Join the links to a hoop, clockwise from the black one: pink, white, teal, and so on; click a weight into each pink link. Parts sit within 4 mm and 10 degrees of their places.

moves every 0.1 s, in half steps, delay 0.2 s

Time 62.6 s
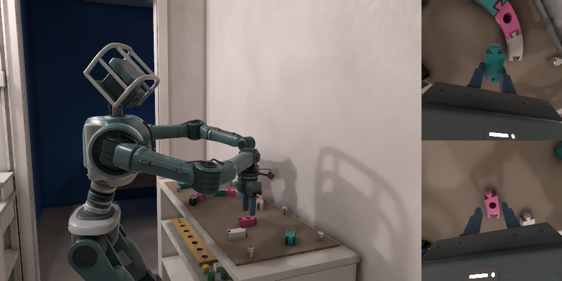C508 R538616554500600500537500407044e498563490 L540611598499600500579501439032e483546646

L518502477
hold
L502500500
hold
hold
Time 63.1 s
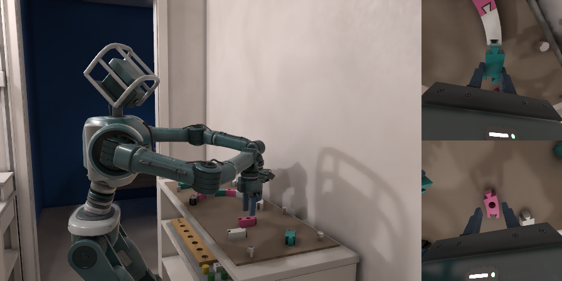C508 R538616554500600500537500407044e498563490 L547613586499600500579501439032e486549629

hold
R500506500 L502516500500498500500
R500512500 L502532502
R500518500 L500530500
R498522500 L500520500
R498526500 L500516500
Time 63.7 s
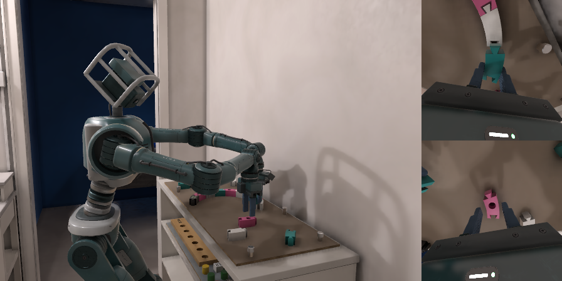C508 R538617554500600500537500407044e498564490 L547616586499600500580501440032e486551629

R500528500 L500520500
R502526500 L500526500
R500524500 L500528502
R500518500 L500524502
R500512500 L500518500
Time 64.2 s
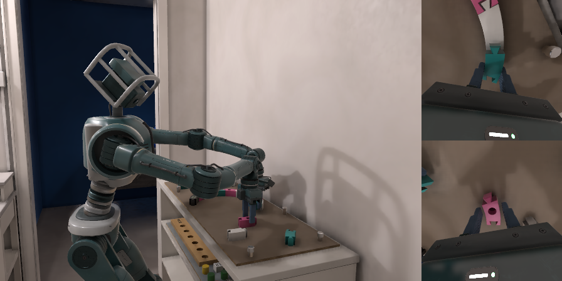C508 R538624554500600500537500407044e497567491 L547622586499600500580501440032e486554628

L500510500
hold
hold
R500500500500500500478 L500500500500500500512
hold
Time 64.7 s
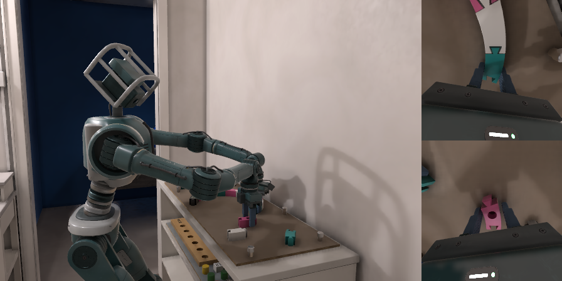C508 R538627554500600500537500407044e497568491 L547626587499600500580501440032e485557628

hold
hold
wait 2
R500490500 L500492500
R500472500 L500478500
R500450500 L500460500
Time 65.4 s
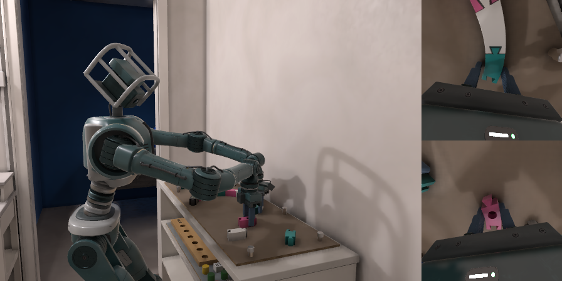C508 R538627554500600500537500407032e497568491 L547626587499600500580501440044e485557628

R498436500 L500446500e503468507
R499438506500498500500 L499448506500494500500e501466515
R501452515500496500500 L498460516500486500500e499470522
R503472530500492500500 L497478530500472500500e499482533
R507488543500488500500 L494492544500460500500
